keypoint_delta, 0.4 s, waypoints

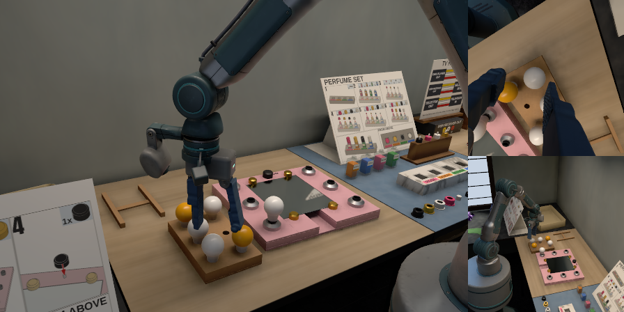R -48 402 621, 0 100 -1, -97 1 24, 62. Base. Camera 514, 1 39 92, 100 -4 0

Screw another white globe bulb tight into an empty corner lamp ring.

R501554499499501501499500501 B500500500
